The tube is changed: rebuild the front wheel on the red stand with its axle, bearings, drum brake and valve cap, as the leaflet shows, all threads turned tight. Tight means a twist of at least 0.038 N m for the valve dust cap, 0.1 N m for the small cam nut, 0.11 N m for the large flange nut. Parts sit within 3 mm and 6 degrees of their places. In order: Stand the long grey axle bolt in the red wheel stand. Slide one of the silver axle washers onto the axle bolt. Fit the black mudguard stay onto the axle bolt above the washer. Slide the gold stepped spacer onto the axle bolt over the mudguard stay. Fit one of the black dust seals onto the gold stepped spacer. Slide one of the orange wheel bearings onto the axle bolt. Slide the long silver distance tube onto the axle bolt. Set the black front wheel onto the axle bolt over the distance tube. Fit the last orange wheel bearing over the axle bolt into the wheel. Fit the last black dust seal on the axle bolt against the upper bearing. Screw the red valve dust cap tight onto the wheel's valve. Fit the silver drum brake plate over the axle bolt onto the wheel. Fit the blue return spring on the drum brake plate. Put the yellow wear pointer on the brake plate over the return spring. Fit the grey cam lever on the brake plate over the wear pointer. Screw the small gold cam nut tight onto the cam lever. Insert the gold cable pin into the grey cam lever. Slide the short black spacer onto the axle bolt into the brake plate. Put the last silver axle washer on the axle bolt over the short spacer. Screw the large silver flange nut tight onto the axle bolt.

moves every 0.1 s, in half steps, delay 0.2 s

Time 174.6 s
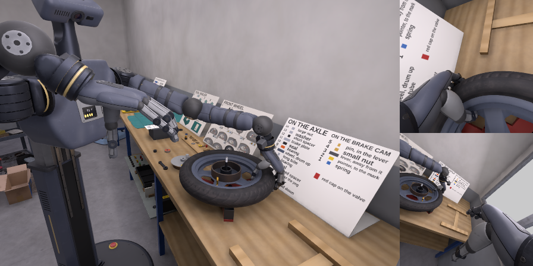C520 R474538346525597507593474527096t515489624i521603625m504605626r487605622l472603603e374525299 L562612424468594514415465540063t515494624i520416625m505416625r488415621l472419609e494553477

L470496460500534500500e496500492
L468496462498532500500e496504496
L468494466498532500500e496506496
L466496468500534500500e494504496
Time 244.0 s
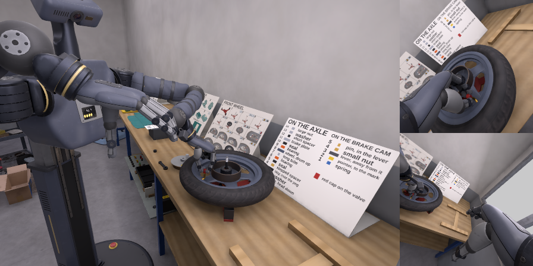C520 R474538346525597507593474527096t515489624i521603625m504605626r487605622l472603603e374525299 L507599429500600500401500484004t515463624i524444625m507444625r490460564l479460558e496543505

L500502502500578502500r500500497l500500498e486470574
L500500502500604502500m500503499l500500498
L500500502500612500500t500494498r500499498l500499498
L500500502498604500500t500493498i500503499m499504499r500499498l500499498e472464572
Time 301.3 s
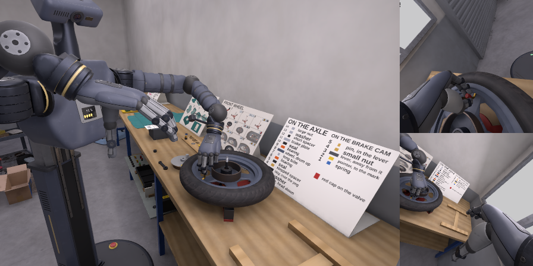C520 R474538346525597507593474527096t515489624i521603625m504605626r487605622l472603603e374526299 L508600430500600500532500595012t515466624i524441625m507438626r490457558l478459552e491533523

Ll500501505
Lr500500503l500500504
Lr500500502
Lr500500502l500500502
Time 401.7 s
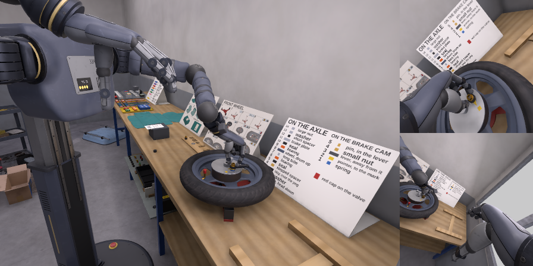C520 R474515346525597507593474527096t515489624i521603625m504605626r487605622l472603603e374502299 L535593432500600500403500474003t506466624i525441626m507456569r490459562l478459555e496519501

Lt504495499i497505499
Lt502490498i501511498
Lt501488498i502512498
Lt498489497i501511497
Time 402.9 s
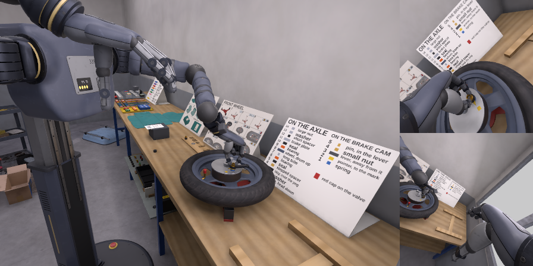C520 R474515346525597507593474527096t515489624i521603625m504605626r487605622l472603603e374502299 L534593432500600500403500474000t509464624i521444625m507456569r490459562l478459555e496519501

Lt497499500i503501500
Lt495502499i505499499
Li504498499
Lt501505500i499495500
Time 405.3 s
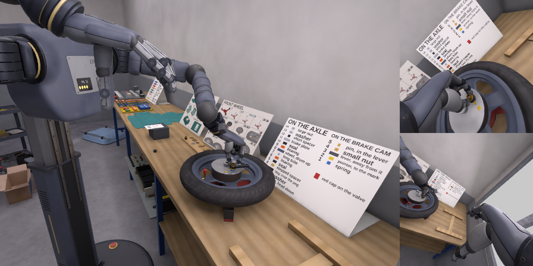C520 R474515346525597507593474527096t515489624i521603625m504605626r487605622l472603603e374502299 L535593432500600500403500474000t503463624i526445625m507456569r490459562l478459555e496519501

Lt510507500i491494500
Lt511505500i490496500
Lt508500500i494500500
Lt504494499i498507499
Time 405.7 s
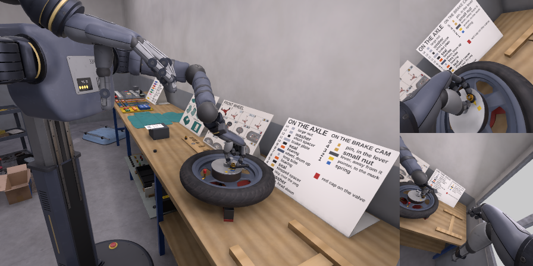C520 R474515346525597507593474527096t515489624i521603625m504605626r487605622l472603603e374502299 L534593432500600500403500474007t511469624i520438625m507456569r490459562l478459555e496519501

Lt502488498i501512498
Lt500488497i501512497
Lt498489497
Li502511497
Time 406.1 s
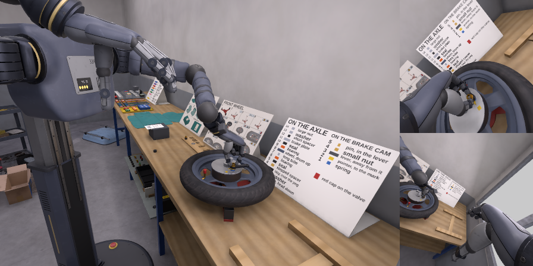C520 R474515346525597507593474527096t515489624i521603625m504605626r487605622l472603603e374502299 L534593432500600500403500474003t516466624i516442625m507456569r490459562l478459555e496519501

Lt498489497i503511497
Lt498488497
Li503511496
Lt499487497i503511496
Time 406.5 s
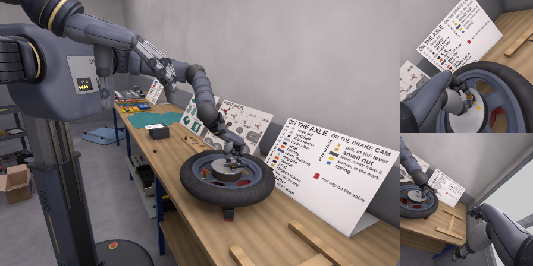C520 R474515346525597507593474527096t515489624i521603625m504605626r487605622l472603603e374502299 L535593432500600500403500474002t513466624i517443626m507456569r490459562l478459555e496519501

Li503512496
Lt500487497
hold
Lt496499500i502500500
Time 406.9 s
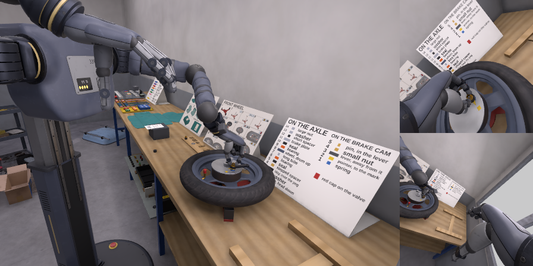C520 R474515346525597507593474527096t515489624i521603625m504605626r487605622l472603603e374502299 L534593432500600500403500474000t508463624i524445625m507456569r490459562l478459555e496519501

Lt495502500i504498500
Lt497503500i503497500
Lt502505500i498495500
Lt508507500i493494500
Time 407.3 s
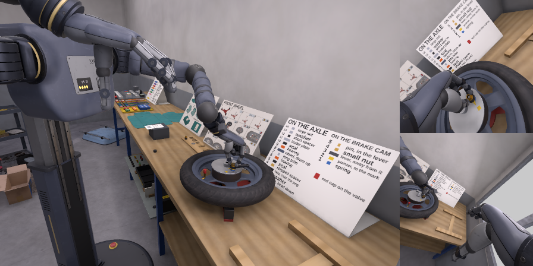C520 R474515346525597507593474527096t515489624i521603625m504605626r487605622l472603603e374502299 L534593432500600500403500474000t503463624i527445625m507456569r490459562l478459555e496519501

Lt511506500i489495500
Lt510502500i492498500
Lt505496499i496504499
Lt502490498i500510498
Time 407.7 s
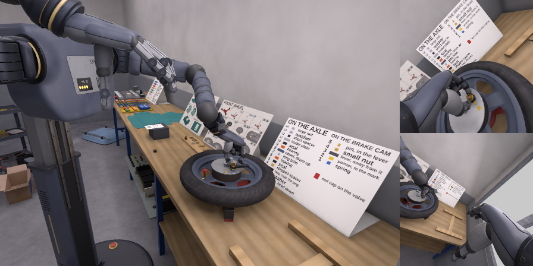C520 R474515346525597507593474527096t515489624i521603625m504605626r487605622l472603603e374502299 L535593432500600500403500474008t513470624i518438625m507456569r490459562l478459555e496519501

Lt501488497i502512497
Lt499489498i502511498
Lt498490497i502510497
Lt498489497
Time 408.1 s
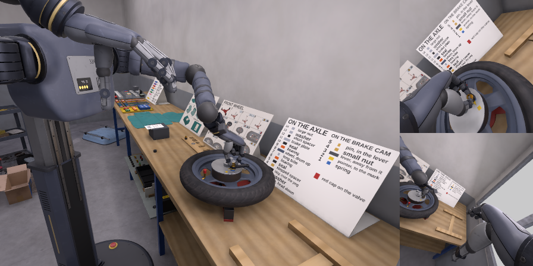C520 R474515346525597507593474527096t515489624i521603625m504605626r487605622l472603603e374502299 L534593432500600500403500474002t516466623i516442625m507456569r490459562l478459555e496519501

Lt498489497i503511496
Lt498488497
Li503511496
Lt499487497
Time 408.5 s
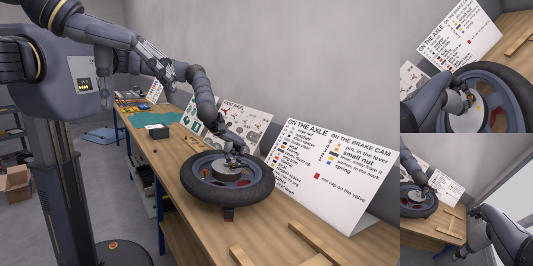C520 R474515346525597507593474527096t515489624i521603625m504605626r487605622l472603603e374502299 L535593432500600500403500474001t512466624i518443625m507456569r490459562l478459555e496519501

Li502512497
hold
Lt497498500i503502500
Lt495501500i504499499
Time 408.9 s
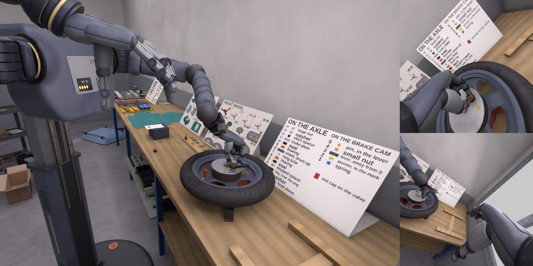C520 R474515346525597507593474527096t515489624i521603625m504605626r487605622l472603603e374502299 L534593432500600500403500474000t507462623i524446626m507456569r490459562l478459555e496519501

Lt496502500i504497500
Lt500504500i500495500
Lt505506500i494494500
Lt511506500i490494500
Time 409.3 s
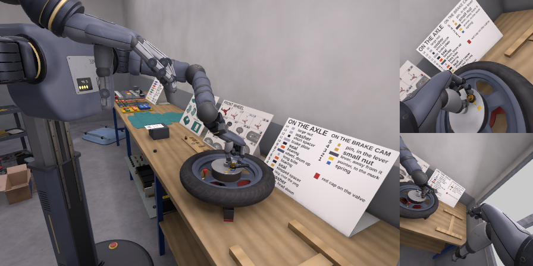C520 R474515346525597507593474527096t515489624i521603625m504605626r487605622l472603603e374502299 L535593432500600500403500474000t503464624i527443625m507456569r490459562l478459555e496519501

Lt511504500i490496500
Lt507499500i494502500
Lt503493499i499508499
Lt501488497i501513497
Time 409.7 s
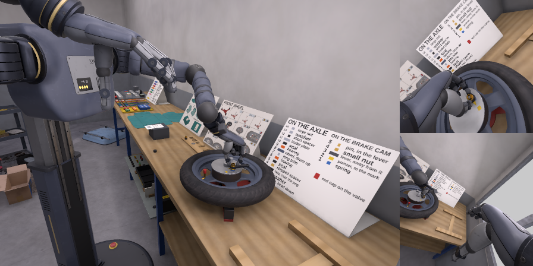C520 R474515346525597507593474527096t515489624i521603625m504605626r487605622l472603603e374502299 L534593432500600500403500474008t515470624i516437625m507456569r490459562l478459555e496519501

Lt498489497i502512497
hold
Lt498489497
Li503510496
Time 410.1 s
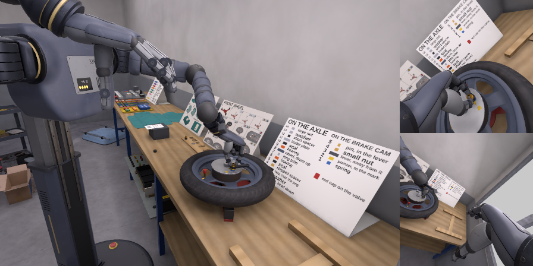C520 R474515346525597507593474527096t515489624i521603625m504605626r487605622l472603603e374502299 L535593432500600500403500474002t514466623i516443626m507456569r490459562l478459555e496519501

Lt498488497i503511496
Lt498488497i503511496
Lt499487498i503511497
hold
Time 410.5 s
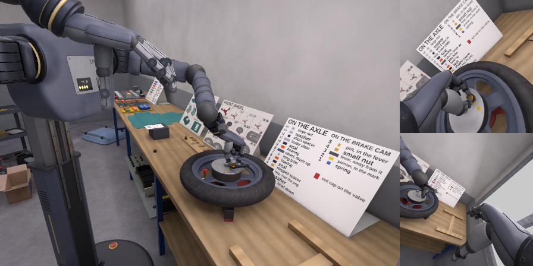C520 R474515346525597507593474527096t515489624i521603625m504605626r487605622l472603603e374502299 L535593432500600500403500474001t511465624i518443625m507456569r490459562l478459555e496519501

Lt502487498i501511497
Lt497498500i502502500
Lt496500499i504500499
Lt495501499i504498499
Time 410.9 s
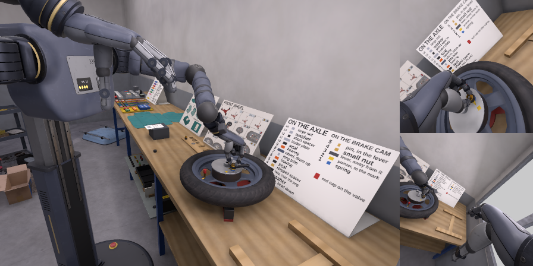C520 R474515346525597507593474527096t515489624i521603625m504605626r487605622l472603603e374502299 L534593432500600500403500474000t507462624i523445626m507456569r490459562l478459555e496519501

L500502500t498503499i502497499
Lt503506500i497494500
Lt509507500i491494500
Lt512505500i489495500
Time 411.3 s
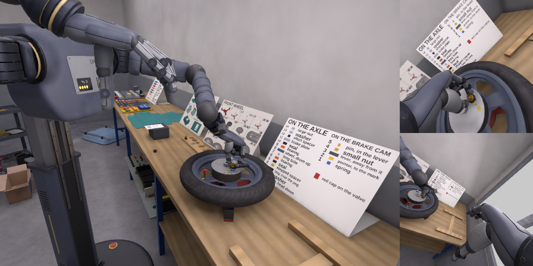C520 R474515346525597507593474527096t515489624i521603625m504605626r487605622l472603603e374502299 L535593432500600500403500474002t504465623i526442625m507456569r490459562l478459555e496520501

Lt509501500i493500500
Lt505495499i498505499
Lt502489498i501511498
Lt500488498i501512498
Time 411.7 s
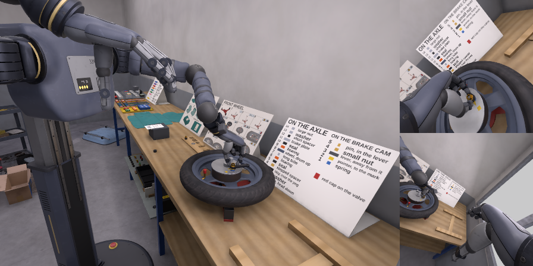C520 R474515346525597507593474527096t515489624i521603625m504605626r487605622l472603603e374502299 L534593432500600500403500474007t515469623i516438625m507456569r490459562l478459555e496520501

Lt498489498i501511498
Li502511497
Lt498489497
Lt498489497i503511496
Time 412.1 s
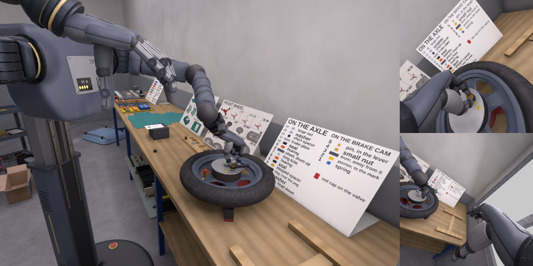C520 R474515346525597507593474527096t515489624i521603625m504605626r487605622l472603603e374502299 L534593432500600500403500474002t515466624i516442626m507456569r490459562l478459555e496519501

Lt498488497i503511496
Lt499487497i504511496
Lt500487497i503511497
Lt501487497
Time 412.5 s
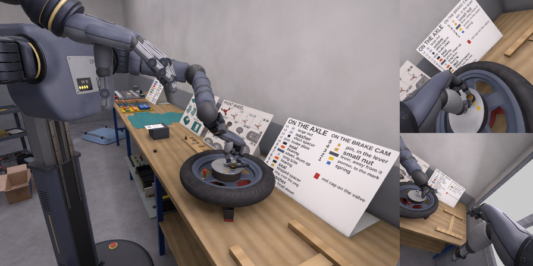C520 R474515346525597507593474527096t515489624i521603625m504605626r487605622l472603603e374502299 L534593432500600500403500474001t511465624i519444625m507456569r490459562l478459555e496520501

Li499511497
Lt497499500i502501500
Lt495502500i504498500
Lt496502500
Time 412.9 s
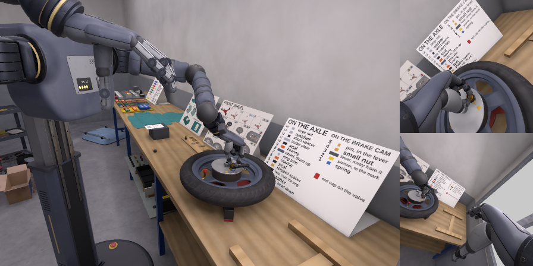C520 R474515346525597507593474527096t515489624i521603625m504605626r487605622l472603603e374502299 L534593432500600500403500474000t506462624i524446626m507456569r490459562l478459555e496520501

Lt501504500i500495500
Lt507506500i494494500
Lt511506500i489494500
Lt510503500i491498500
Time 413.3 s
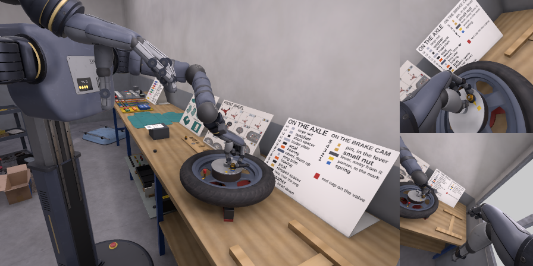C520 R474515346525597507593474527096t515489624i521603625m504605626r487605622l472603603e374502299 L535593432500600500403500474001t504465624i526442626m507456569r490459562l478459555e496520501

Lt506498499i495503499
Lt503492498i500509498
Lt501488497i501512497
Lt499489498i502511497
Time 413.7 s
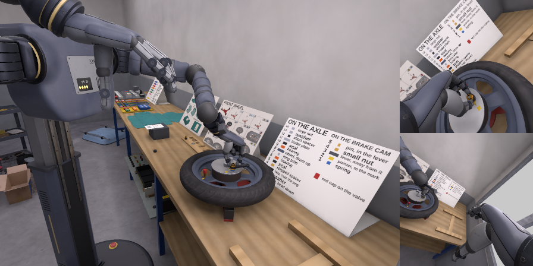C520 R474515346525597507593474527096t515489624i521603625m504605626r487605622l472603603e374502299 L534593432500600500403500474005t516468623i516440625m507456569r490459562l478459555e496520501

Lt498490498
Lt498489497
Lt498489497i502511497
Lt498488497i503511497
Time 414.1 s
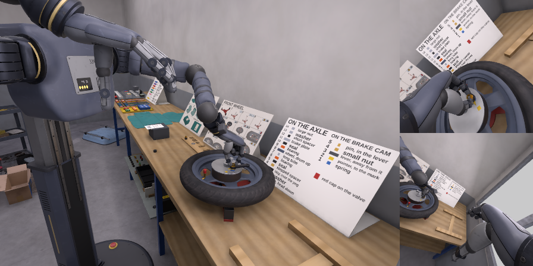C520 R474515346525597507593474527096t515489624i521603625m504605626r487605622l472603603e374502299 L534593432500600500403500474002t514466624i516442625m507456569r490459562l478459555e496520501

Lt499488497i504511496
Lt500487497i503511496
Li502511496
Lt502488498i500511497
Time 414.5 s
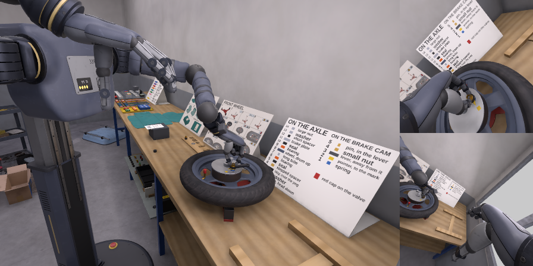C520 R474515346525597507593474527096t515489624i521603625m504605626r487605622l472603603e374502299 L534593432500600500403500474000t510464624i521444625m507456569r490459562l478459555e496520501

Lt497498500i502502500
Lt495501500i503499500
Lt495502500i504498500
Lt499503500i501496500
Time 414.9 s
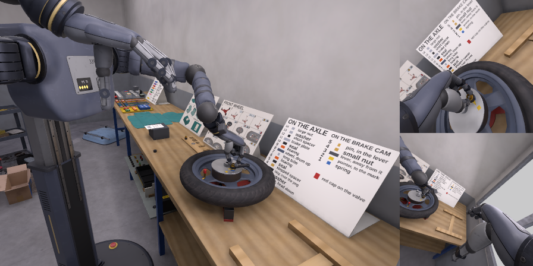C520 R474515346525597507593474527096t515489624i521603625m504605626r487605622l472603603e374502299 L534593432500600500403500474000t505463624i525445626m507456569r490459562l478459555e496520501

Lt505506500i496494500
Lt510506500i491494500
Lt512505500i490496500
Lt508500499i494501499
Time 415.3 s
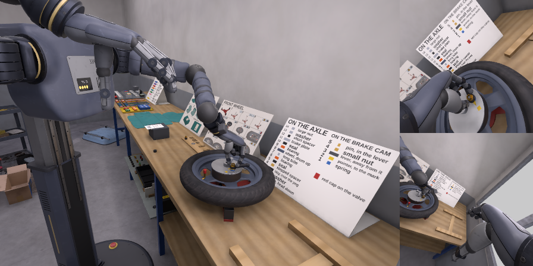C520 R474515346525597507593474527096t515489624i521603625m504605626r487605622l472603603e374502299 L534593432500600500403500474006t508468624i522439626m507456569r490459562l478459555e496520501

Lt504494498i498507498
Lt501489498i501511498
Lt500488498i501511498
Lt498490498
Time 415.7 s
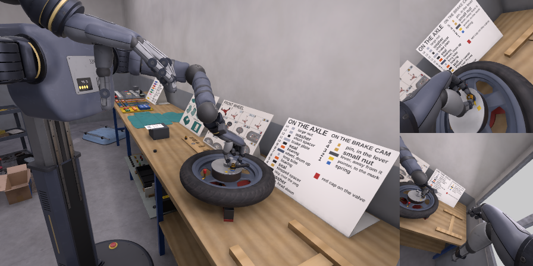C520 R474515346525597507593474527096t515489624i521603625m504605626r487605622l472603603e374502299 L534593432500600500403500474003t516467623i516442625m507456569r490459562l478459555e496520501

Lt498490497i502511497
Lt498489497i503511496
Lt498489497i503511496
Lt498488497i503511496
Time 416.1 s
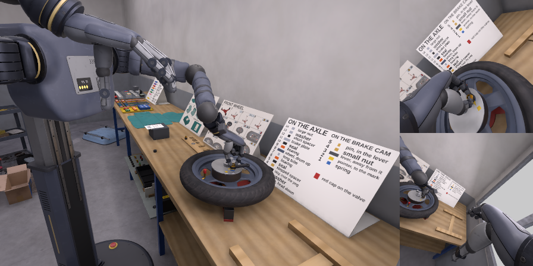C520 R474515346525597507593474527096t515489624i521603625m504605626r487605622l472603603e374502299 L534593432500600500403500474002t514466624i517442626m507456569r490459562l478459555e496520501

Lt499487497
Li502511496
Lt501487498i501512497
hold
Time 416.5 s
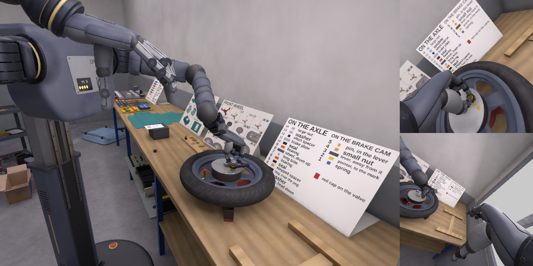C520 R474515346525597507593474527096t515489624i521603625m504605626r487605622l472603603e374502299 L534593432500600500403500474000t510464624i521444625m507456569r490459562l478459555e496520501

Lt496499500i503501500
Lt495502499i505498499
Lt497503499i503497499
Lt502505500i498494500
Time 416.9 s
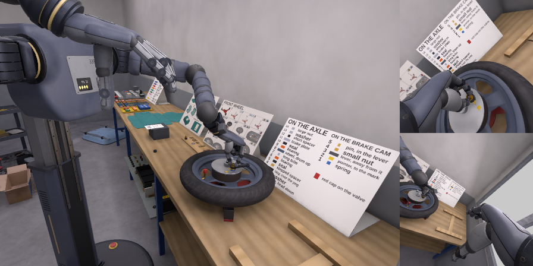C520 R474515346525597507593474527096t515489624i521603625m504605626r487605622l472603603e374502299 L534593432500600500403500474000t505462624i525446626m507456569r490459562l478459555e496520501

Lt508507500i492494500
Lt511506500i489495500
L500500500t509502500i492499500
Lt505496499i496504499
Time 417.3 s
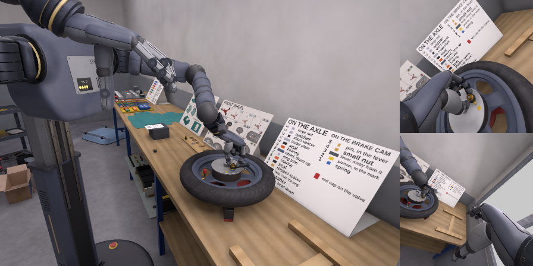C520 R474515346525597507593474527096t515489624i521603625m504605626r487605622l472603603e374502299 L534593432500600500403500474006t509468624i522439625m507456569r490459562l478459555e496520501

Lt502490498i500510498
Lt501488498i502512498
Lt499489498i502511498
Lt498490497
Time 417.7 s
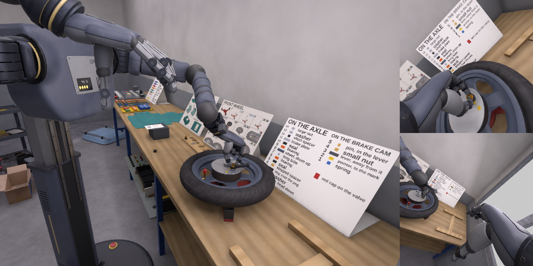C520 R474515346525597507593474527096t515489624i521603625m504605626r487605622l472603603e374502299 L535593432500600500403500474002t516466623i516442625m507456569r490459562l478459555e496520501

Lt498489497i502510496
Lt498489497i503511496
Lt498488497i503511496
Li503511496
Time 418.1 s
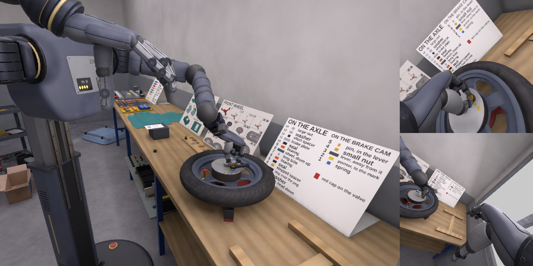C520 R474515346525597507593474527096t515489624i521603625m504605626r487605622l472603603e374502299 L535593432500600500403500474001t513466624i518443625m507456569r490459562l478459555e496520501

Lt500487497
Li501511497
Lt502488498i500511497
Lt497499500i503502500
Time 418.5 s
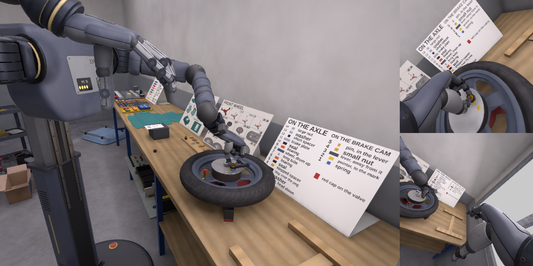C520 R474515346525597507593474527096t515489624i521603625m504605626r487605622l472603603e374502299 L534593432500600500403500474000t508463624i522444625m507456569r490459562l478459555e496520501

Lt495501500i504499500
Lt496502500i504498500
Lt499504500i500496500
Lt506506500i495494500
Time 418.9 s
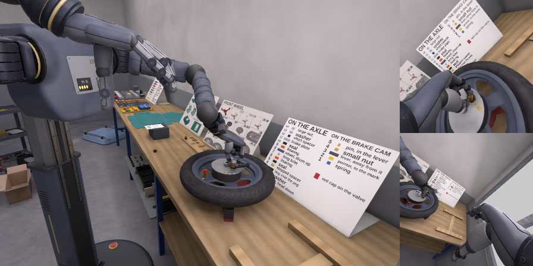C520 R474515346525597507593474527096t515489624i521603625m504605626r487605622l472603603e374502299 L534593432500600500403500474000t504463624i526445626m507456569r490459562l478459555e496520501

Lt511506500i490494500
Lt511504500i490496500
Lt507499499i494501499
Lt503493498i499508498
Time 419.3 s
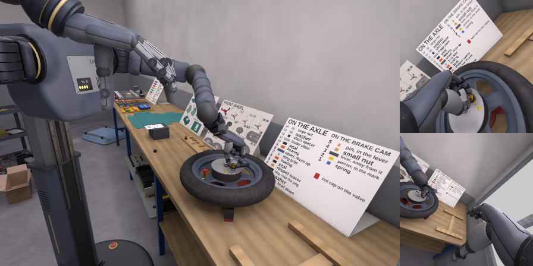C520 R474515346525597507593474527096t515489624i521603625m504605626r487605622l472603603e374502299 L535593432500600500403500474007t512469624i519438626m507456569r490459562l478459555e496520501

Lt501488497i501512497
Lt498489498i502512498
hold
Lt498490497i502511496
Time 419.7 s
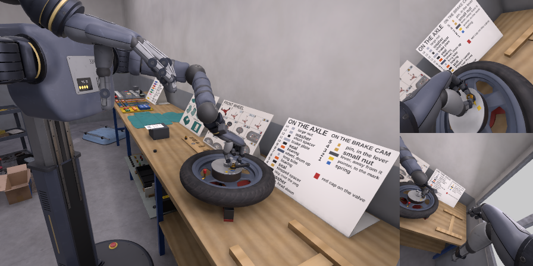C520 R474515346525597507593474527096t515489624i521603625m504605626r487605622l472603603e374502299 L535593432500600500403500474002t516466623i516442625m507456569r490459562l478459555e496520501

Lt498489497i502511496
Lt499488497i503510496
Lt499487497i504511496
hold
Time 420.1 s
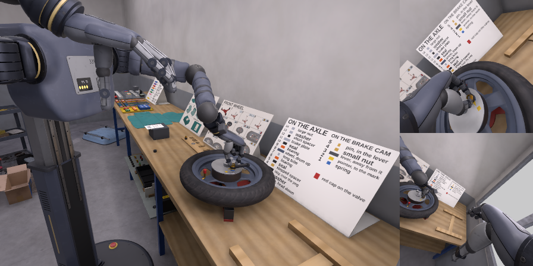C520 R474515346525597507593474527096t515489624i521603625m504605626r487605622l472603603e374502299 L535593432500600500403500474002t512466624i517443625m507456569r490459562l478459555e496520501

Lt500487497
Li500511497
Lt497498500i503502500
Lt496500500i504500500
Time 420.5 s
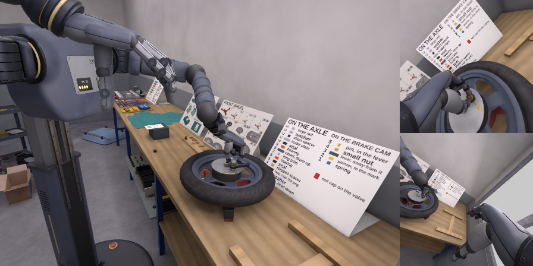C520 R474515346525597507593474527096t515489624i521603625m504605626r487605622l472603603e374502299 L534593432500600500403500474000t508463624i522444625m507456569r490459562l478459555e496520501

Lt495501500i505499500
Lt498503500i502497500
Lt503505500i497495500
Lt509506500i491494500
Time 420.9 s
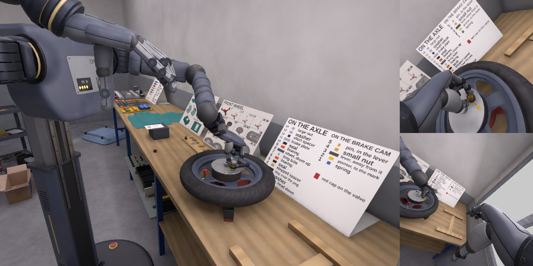C520 R474515346525597507593474527096t515489624i521603625m504605626r487605622l472603603e374502299 L535593432500600500403500474000t503463624i527444626m507456569r490459562l478459555e496520501

Lt512505500i489495500
Lt509501499i493499499
Lt504495499i497505499
Lt501490498i500511498
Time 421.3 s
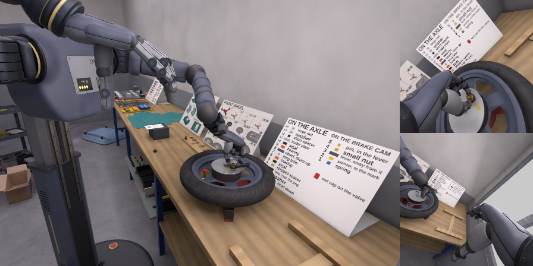C520 R474515346525597507593474527096t515489624i521603625m504605626r487605622l472603603e374502299 L535593432500600500403500474008t514469624i517438626m507456569r490459562l478459555e496520501

Lt501488498i502512498
Lt498490497i502511497
Lt498490497
Lt498489497i502511496
